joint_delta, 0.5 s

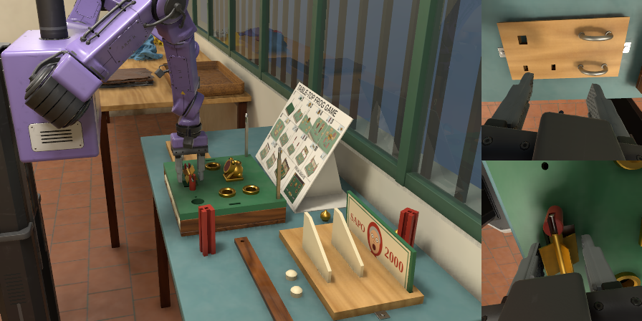R joints 134 -12 39 114 -33 -35 -9, 355 4 92, -1 0 -100, 100 3 -1, 49. L joints 166 56 -4 122 -50 -68 36, 401 370 172, -1 0 -100, -20 -98 0, 69. Torso joints 786. Base. Camera 192 -1231 653, 22 90 -38, 97 -24 0

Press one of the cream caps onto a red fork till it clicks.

R535540522519524457500500 L501500500501500500501500 B500500500
